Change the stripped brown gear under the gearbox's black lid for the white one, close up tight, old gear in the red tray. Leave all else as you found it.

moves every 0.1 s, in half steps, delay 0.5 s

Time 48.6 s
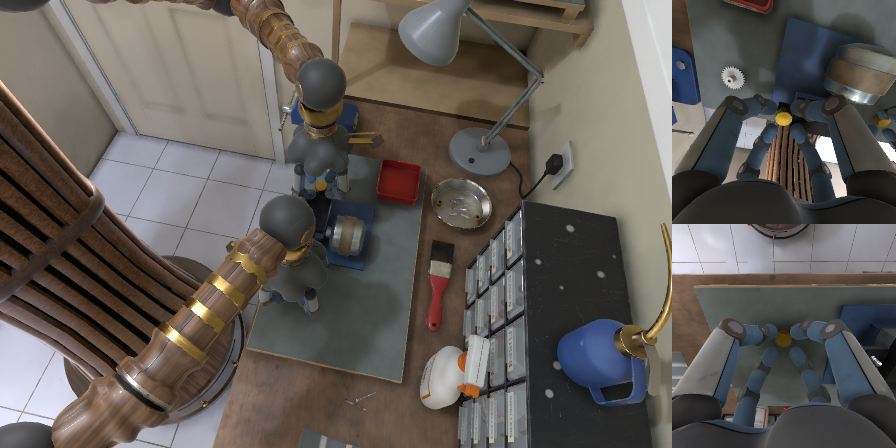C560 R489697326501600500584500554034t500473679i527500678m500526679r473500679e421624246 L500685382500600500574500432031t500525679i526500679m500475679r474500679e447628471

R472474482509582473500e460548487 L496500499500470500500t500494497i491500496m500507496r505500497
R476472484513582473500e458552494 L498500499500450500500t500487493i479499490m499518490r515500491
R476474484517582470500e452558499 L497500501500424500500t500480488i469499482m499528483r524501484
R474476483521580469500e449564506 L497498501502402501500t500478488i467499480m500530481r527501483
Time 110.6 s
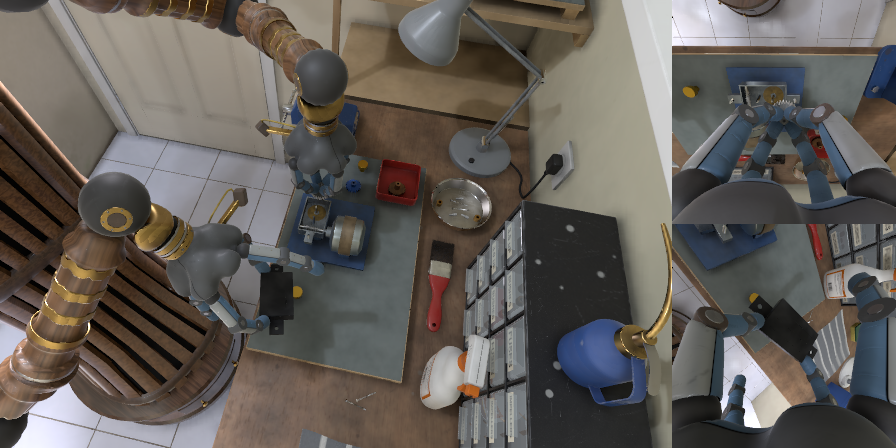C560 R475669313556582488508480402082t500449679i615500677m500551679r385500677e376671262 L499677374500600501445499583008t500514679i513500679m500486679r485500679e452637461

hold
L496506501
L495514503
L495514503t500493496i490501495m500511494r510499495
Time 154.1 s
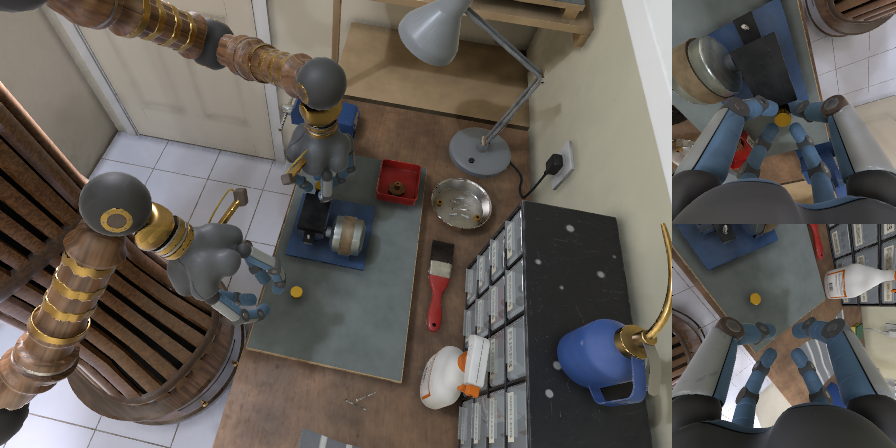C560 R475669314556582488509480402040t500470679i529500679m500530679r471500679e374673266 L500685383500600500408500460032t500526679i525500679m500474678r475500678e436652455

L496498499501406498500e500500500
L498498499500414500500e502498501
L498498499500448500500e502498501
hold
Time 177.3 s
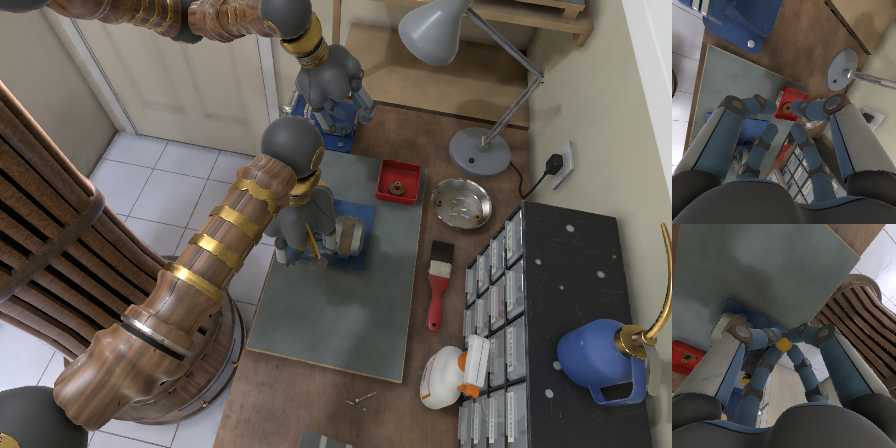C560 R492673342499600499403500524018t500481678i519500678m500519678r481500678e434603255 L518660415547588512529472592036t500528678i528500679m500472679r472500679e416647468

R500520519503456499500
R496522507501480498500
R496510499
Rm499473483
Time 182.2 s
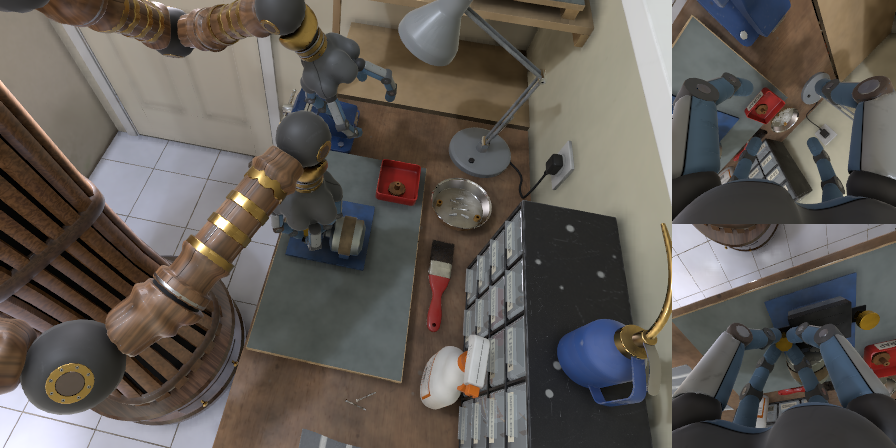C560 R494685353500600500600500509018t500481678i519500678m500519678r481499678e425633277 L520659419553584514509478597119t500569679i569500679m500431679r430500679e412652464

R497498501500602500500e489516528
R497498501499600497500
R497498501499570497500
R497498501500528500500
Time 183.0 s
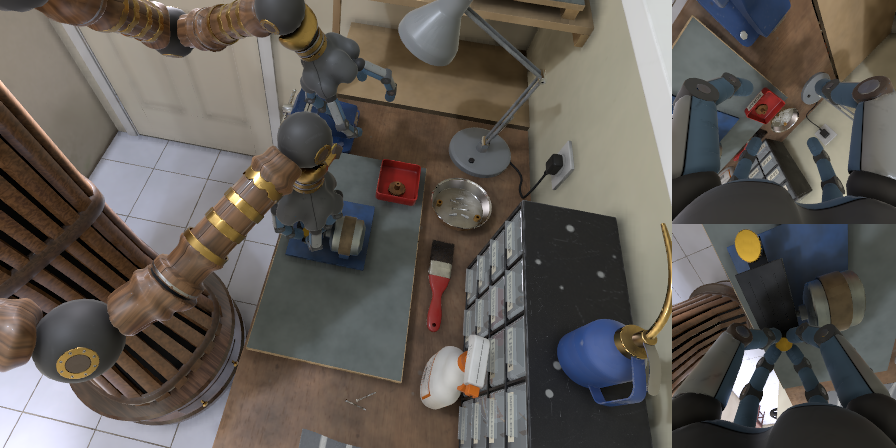C560 R494685353500600500513500401018t500481678i519500678m500519678r481500679e418642288 L520659419553584514509478597119t500569679i569500679m500431679r430500679e411652464

R496498499501490498500t500499500i501500500m500501500r499500500
R496498499500482500500t500499500i501500500m500501500r499500500
R498500499500466500500t500498499i501500499m500501499r499500499
R497500501500448500500t500498499i502500499m500502499r498500499
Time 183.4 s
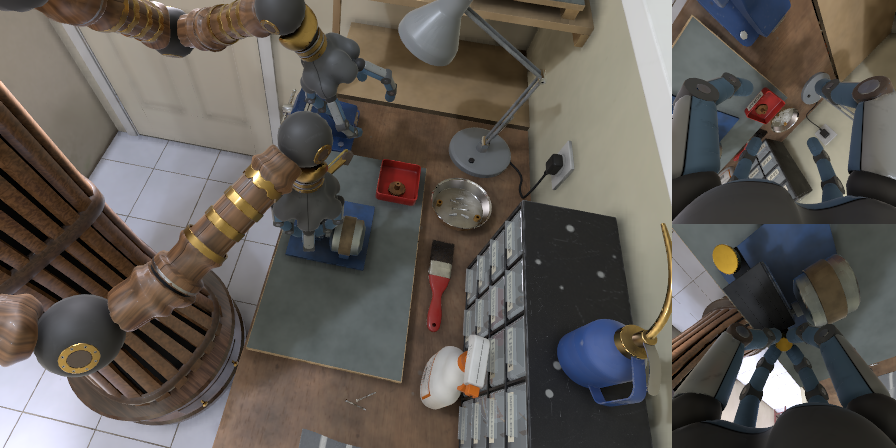C560 R494685353499600500507500400018t500481678i519500678m500519678r481500679e418642288 L520659419553584514509478597119t500569679i569500679m500431679r430500679e411652464

R496498501500426500500t500497499i503499499m501503499r497500499e517478480
R496496499500408500500
R499496497500400500500t500499500
R498498499502398501500t500499501i501500501m500501501r498501501
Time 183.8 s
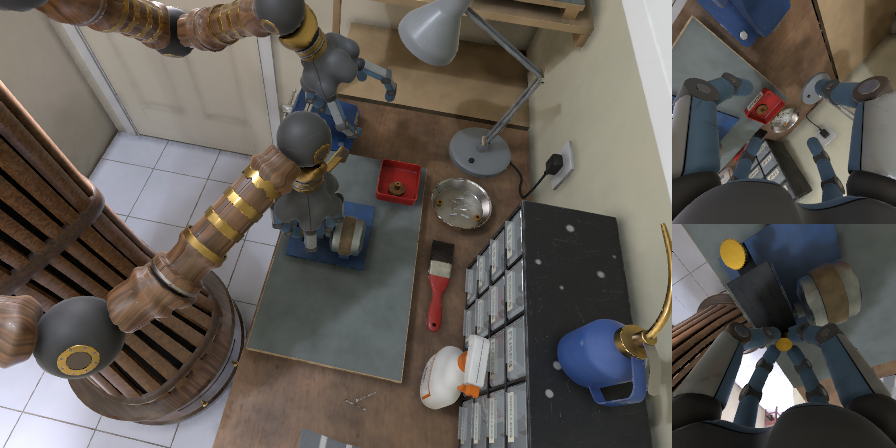C560 R494685354500600500522500402023t500479679i521501678m499521679r479499679e418642287 L520659419553584514509479597119t500569679i569500679m500431679r430500679e411652464

R496498499502398501500t500499501i501500501e520470479
R496496499500400500500i501500501m500501501
R496498499500402500500
R497498501500402500500e528450473
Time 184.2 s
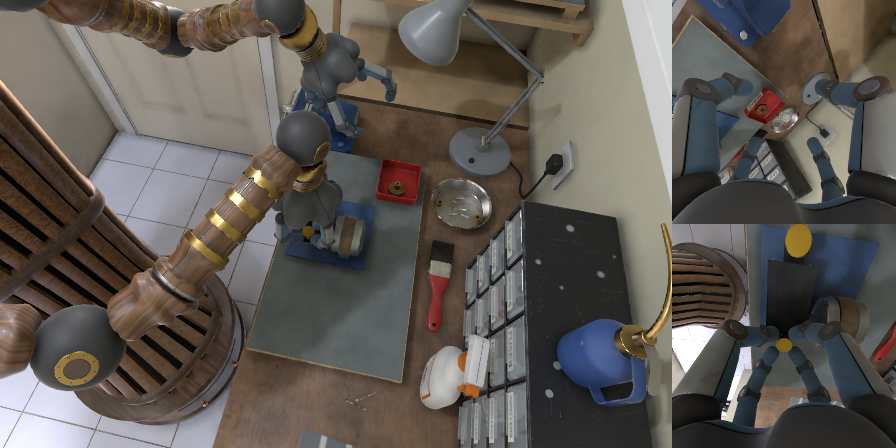C560 R494685354500600499578499437028t500476678i524500677m500524678r476499678e422637282 L520659419553584514509479597119t500569679i569500679m500431679r430500679e412652464

R498498499500402500500t500499500i501500500e540424463
R499498497499404502500e532436475
R497498497501404503500
R496498499501404503500e513472494
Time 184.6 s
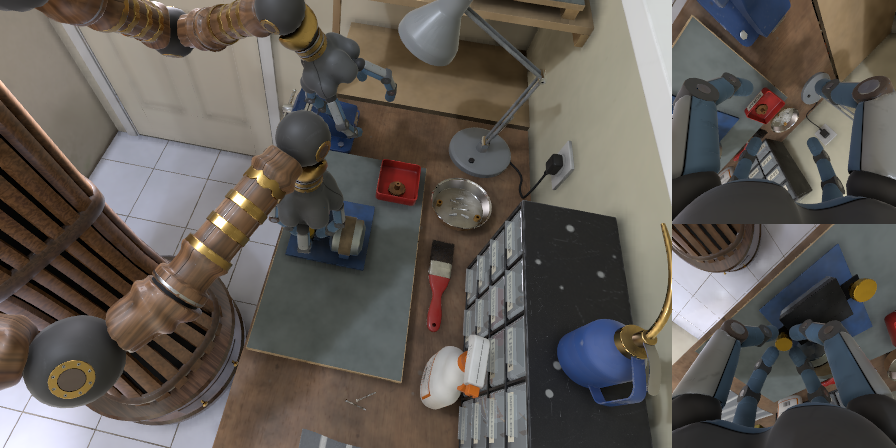C560 R494685354500600500599500511030t500475679i525500678m500525679r475500679e425632277 L520659419553584514509478597119t500569679i569500679m500431679r430500679e411652464

R496498499500404500500
R498498499500404500500
R496498501500404500500e511474499
R497496501500402500500
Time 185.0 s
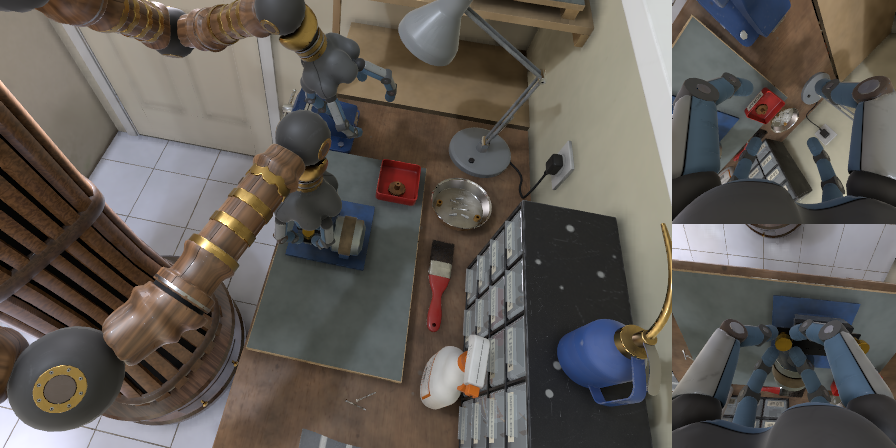C560 R494685354500600500565500576031t500474679i525500678m500525678r475500679e431620270 L520659419553584514509479597119t500569679i569500679m500431679r430500679e412652464

R496498499500406500500
R496498499500412500500
R496498499500414500500
R498498499500412500500
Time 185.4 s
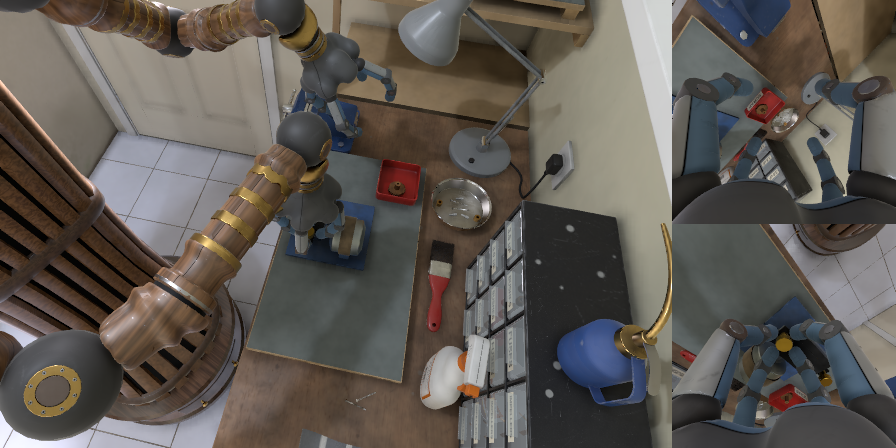C560 R494685354500600500496500600031t500474679i525500678m500525678r475500679e433614268 L520659419553584514509478597119t500569679i569500679m500431679r430500679e412652464

R498498499500408500500
R498498499500408500500
R496498499500408500500
R496498501500408500500e508478503
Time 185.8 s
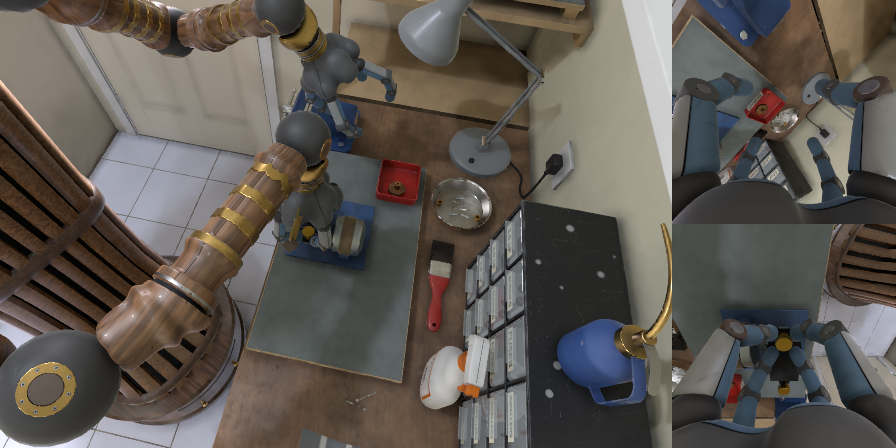C560 R494685353500600500432500573031t500474679i525500678m500525679r475500679e435610267 L520659419553584514509478597119t500569679i569500679m500431679r430500679e411652464

R496498501500408500500e512464502
R496498499500408500500e518436502
R498498499500408500500e519428506
R499498497500422500500e514448509
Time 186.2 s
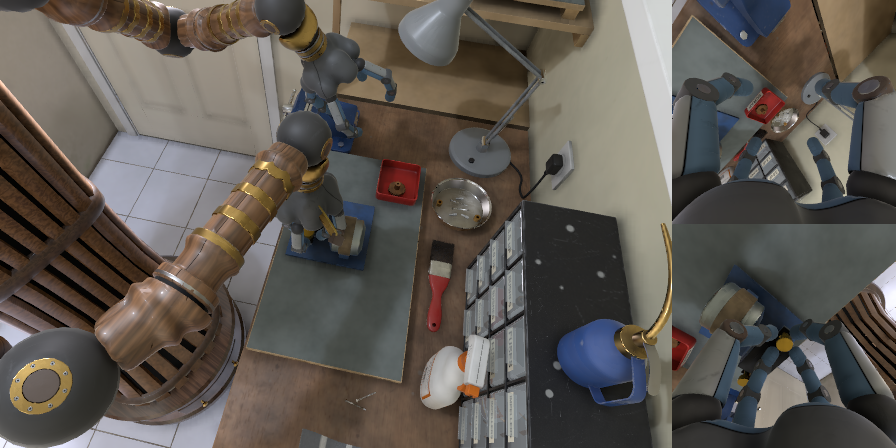C560 R494685354500600500401500510031t500474679i525500678m500525679r475500679e436607267 L520659419553584514509478597119t500569679i569500679m500431679r430500679e411652464

R496498499502460501500
R496498499502490501500
hold
hold
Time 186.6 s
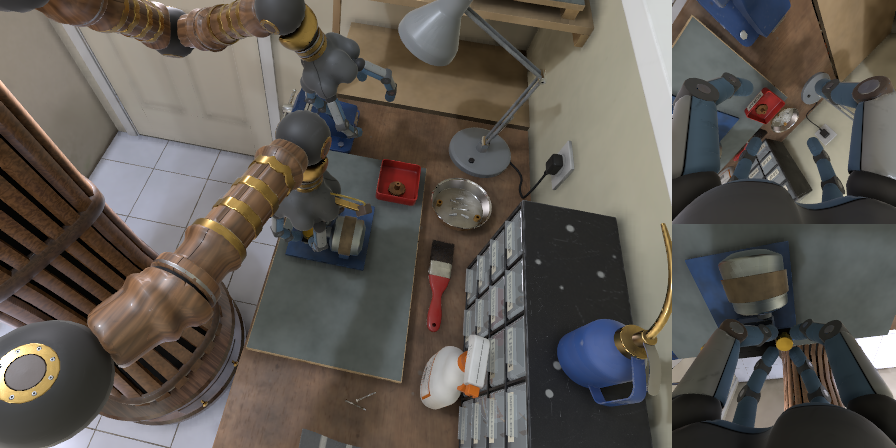C560 R494685354500600499419500442031t500474679i525500678m500525679r475500679e439595267 L520659419553584514509478597119t500569679i569500679m500431679r430500679e411652464

Rt500504500i496500500m500496500r504500500
Rr505500500
R496498499500502500500t500504500i496500500m500495500r505500500
Rt500504500i496500500m500495500r505500500
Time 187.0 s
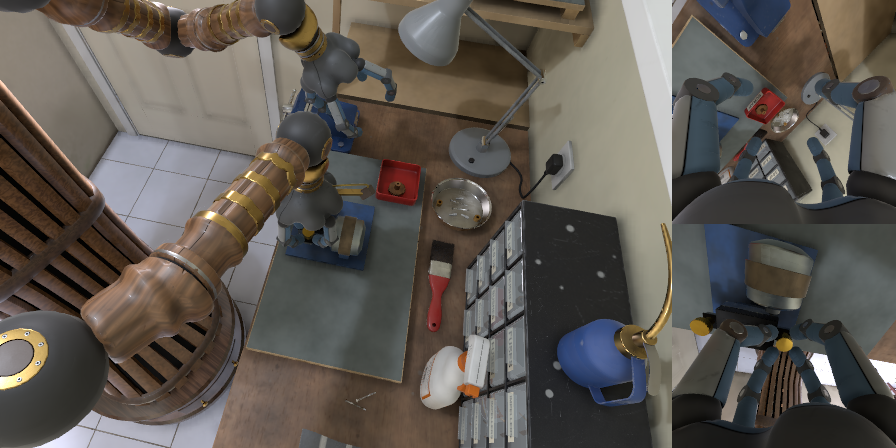C560 R494685354500600500431500428031t500474679i525500678m500525679r475500679e440592267 L520659419553584514509478597119t500569679i569500679m500431679r430500679e412652464

R498498499500506500500t500504500i496500500m500495500r505500500
R498498499500516500500t500499500i498500500m500500499r500500499
R498500499498532499500t500506496i490500494m500489493r512500493
R498500499498548499500t500514491i479501487m499478486r522499486
R497498501501570498500t500520488i473501482m499471482r530499481
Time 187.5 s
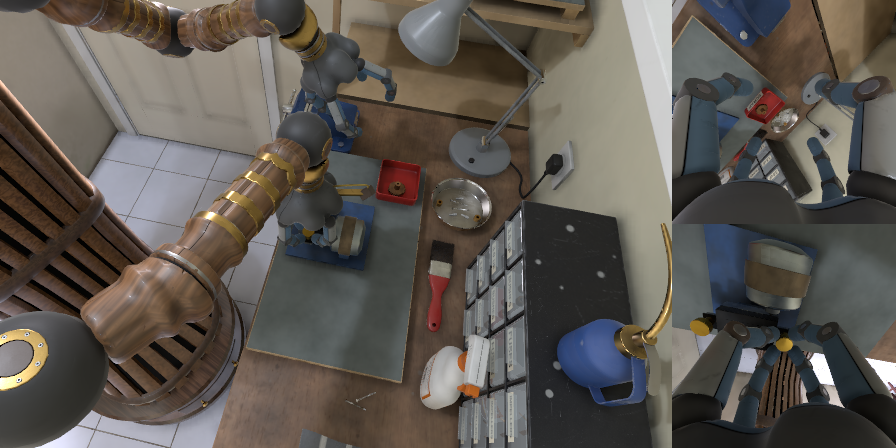C560 R494685354500600500430500429023t500478679i522500679m500521679r479500679e440592267 L520659419553584514509479597119t500569679i569500679m500431679r430500679e412652464

R498498499501586498500
R496496499500592500500t500517490
R498496499500594500500r528499483
R498496499500594500500r528499482e498512506
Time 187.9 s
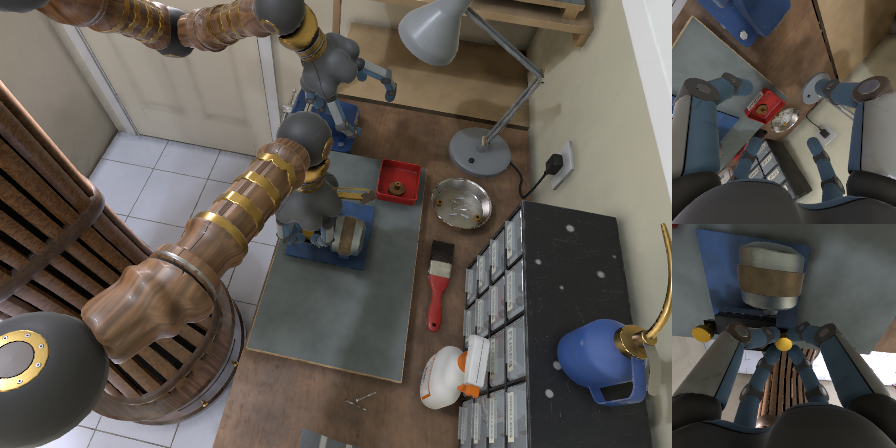C560 R494685353500600500418499443020t500480678i520499678m500520678r480501679e439593267 L520659419553584514509478597119t500569679i569500679m500431679r430500679e412652464

R496496499500592500500
R498496499498592499500
R498496499498592499500e497512508
R496496499501592498500
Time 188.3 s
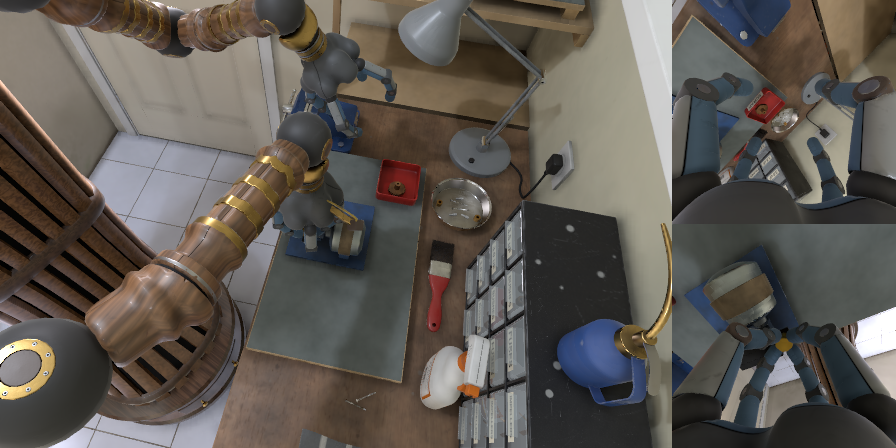C560 R494685353500600500400500505018t500481678i519500678m500519678r481500678e438598266 L520659419553584514509479597119t500569679i569500679m500431679r430500679e412652464

R498496499500594500500e497512508
R498496499500594500500
R497496501500592500500
R498496499500592500500e497514508
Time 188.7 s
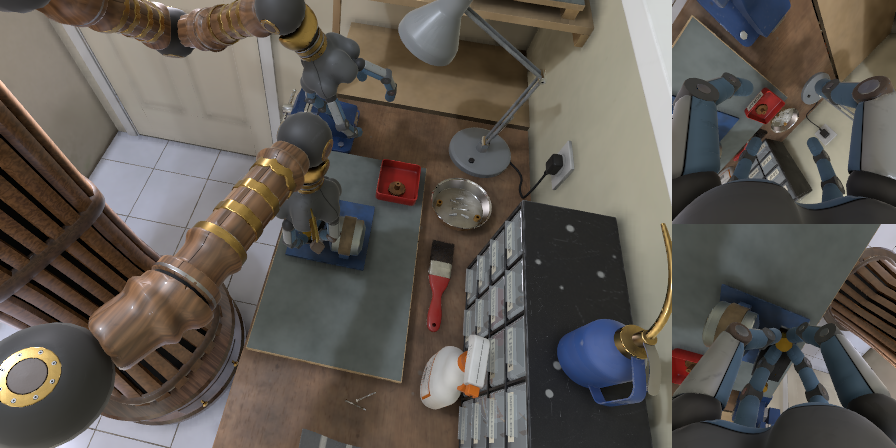C560 R494685354500600500428500570018t500481678i519499678m501519678r481501678e438601267 L520659419553584514509479597119t500569679i569500679m500431679r430500679e412652464

R498496499500594500500
R496496501500594500500e497512508
R496496499500592500500
R498496499500592500500
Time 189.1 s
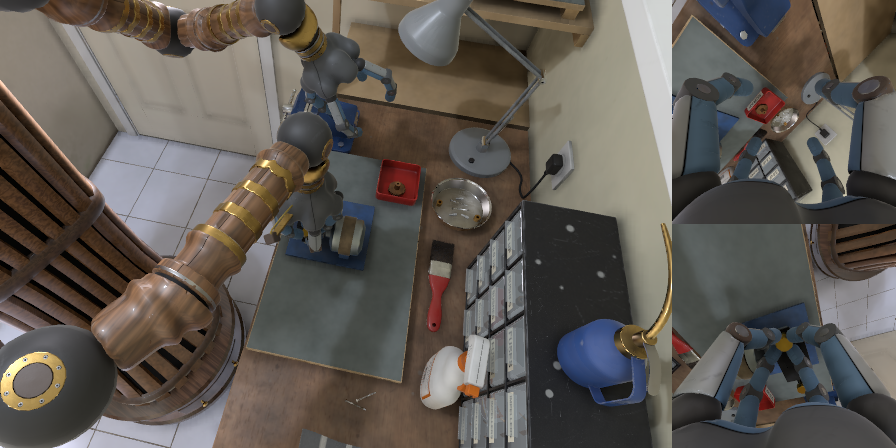C560 R494685353500600500493500600018t500481678i519499678m500519678r481500678e436605267 L520659419553584514509478597119t500569679i569500679m500431679r430500679e411652464

R497496501500594500500
R496496501500594500500i474502483m498474483r528499482e495516509
R496496501501592498500
R497496501498592499500
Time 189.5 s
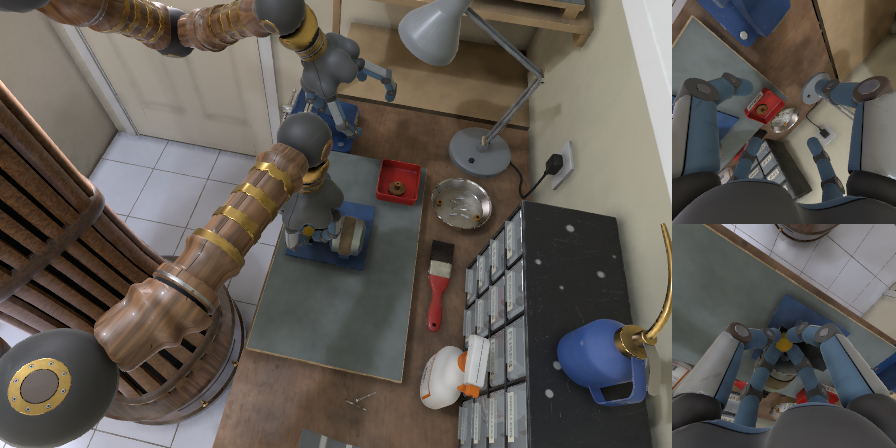C560 R494685353500600500561500579018t500481678i519499678m500519678r481500678e435608267 L520659419553584514509478597119t500569679i569500679m500431679r430500679e411652464

R498496499500592500500e496518513
R496496499501594498500
R496496499501596498500
R497496501500598500500e493520515
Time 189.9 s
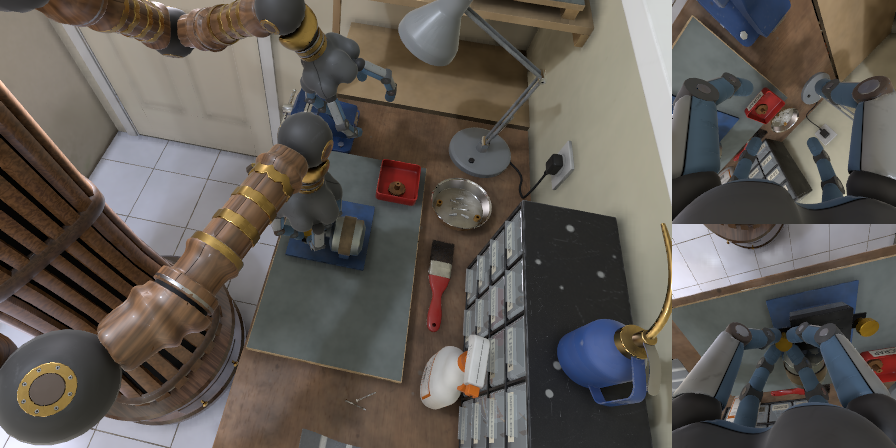C560 R494685353500600500598500519018t500481678i519499678m500519678r481500678e433613268 L520659419553584514509478597119t500569679i569500679m500431679r430500679e411652464

R497496501500598500500
R496496501501598498500e492520512
R496496501501596498500
R498496499500566500500
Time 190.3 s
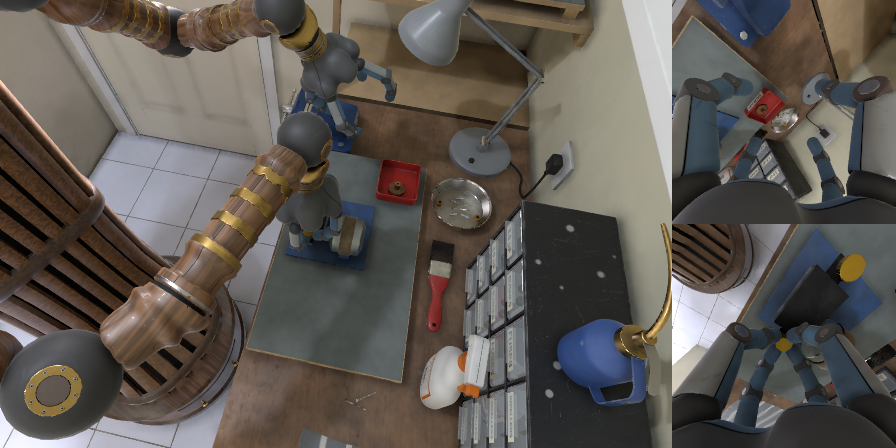C560 R494685353500600500586500449018t500481678i519500677m500519678r481500678e431619270 L520659419553584514509479597119t500569679i569500679m500431679r430500679e411652464

R498496499500526500500
hold
R496496501499500497500
hold
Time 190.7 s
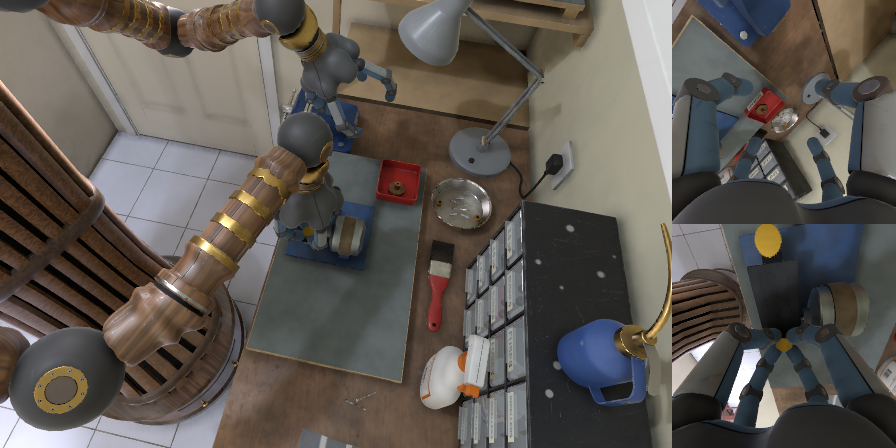C560 R494685353500600500527500404018t500481678i519500677m499519678r481500678e429624272 L520659419553584514509478597119t500569679i569500679m500431679r430500679e411652464

Rt500516491i477501486m499476485r526499484
Rt500507496i489500494m500489494r512500494
R498496499500498500500t500499500i501500500m500500501r500500501
R498496499500494500500t500499500m500501500r499500500
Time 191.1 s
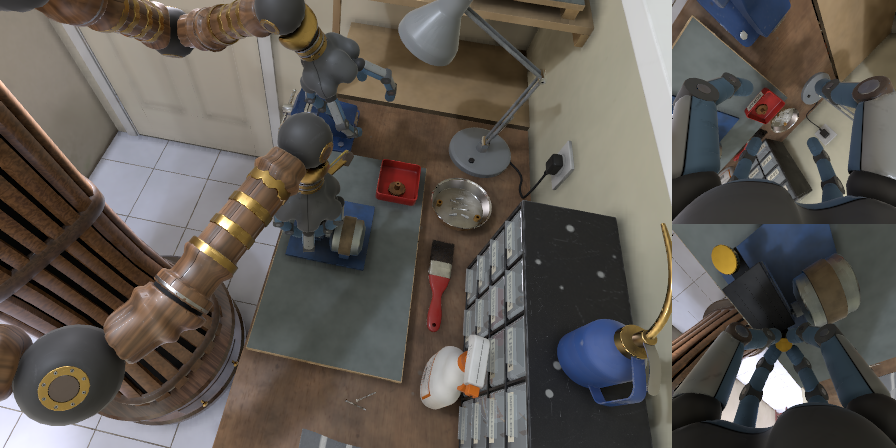C560 R494685353500600500506500400018t500481678i519500677m499519678r481500678e428625273 L520659419553584514509479597119t500569679i569500679m500431679r430500679e411652464

R496496501500486500500t500498500i502500500m500501500r499500500
R496498499500472500500t500498500m500501499r499500499
R498498499500456500500i502500500m500501499r498500499e509482497
R498498499500434500500t500499500i502500499m500502499
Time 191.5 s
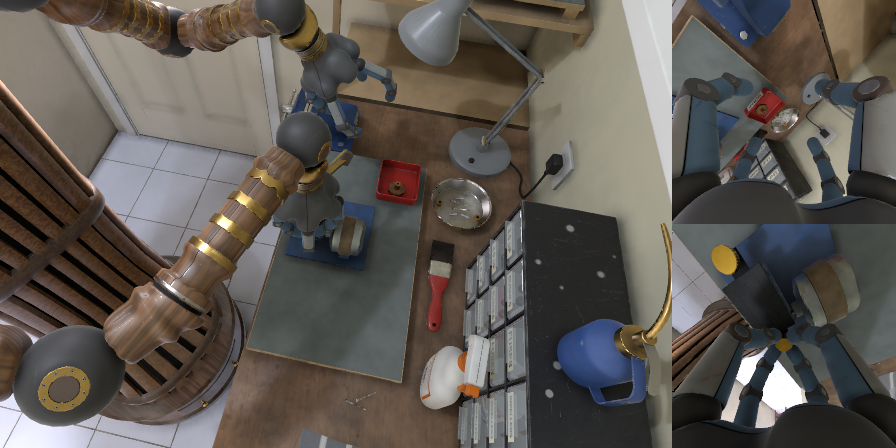C560 R494685353500600500507500400020t500480678i520500678m499520678r480500679e429625273 L520659419553584514509479597119t500569679i569500679m500431679r430500679e411652464

R496498499500414500500i501500500
R496498499500406500500r499500500e511472493
R498496499500404500500t500499500i501500500m501501500r498500500
R498498499500404500500t500498501i501500501m501501501e512472496
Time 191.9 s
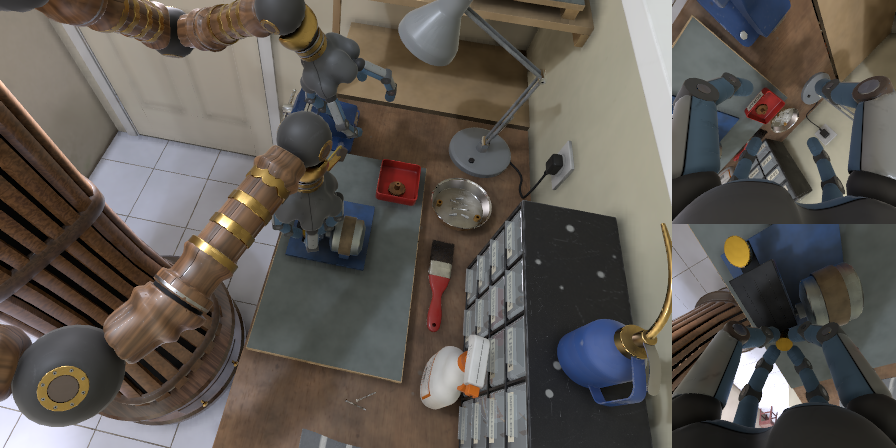C560 R494685354500600500528500404025t500478678i522500678m499522678r478500679e430623272 L520659419553584514509479597119t500569679i569500679m500431679r430500679e412652464

R496498499502404501500i502500501m501502501
R496498499502404501500t500498501e510474495
R496498499500406500500
R498498499500406500500
